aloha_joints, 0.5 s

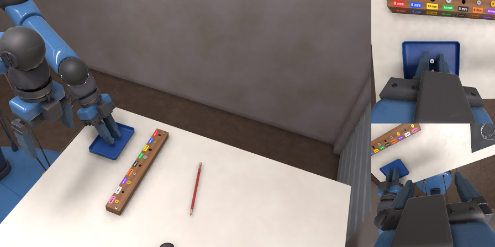R joints -15 28 86 0 -114 15, 569 -81 237, 0 0 -100, 0 -100 0, 94. L joints -14 2 79 -10 -52 21, 536 133 24, 50 2 -87, 4 -100 0, 22. Torso joints 805. Camera 1080 -388 832, -35 61 -71, 84 54 6
[-0.247, 0.032, 1.371, -0.182, -0.906, 0.369, 0.23, -0.269, 0.484, 1.504, 0.000, -1.989, 0.268, 1.00, 0.805]

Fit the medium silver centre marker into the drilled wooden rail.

[-0.247, 0.032, 1.370, -0.182, -0.906, 0.368, 0.00, -0.268, 0.484, 1.504, 0.000, -1.989, 0.268, 1.00, 0.805]
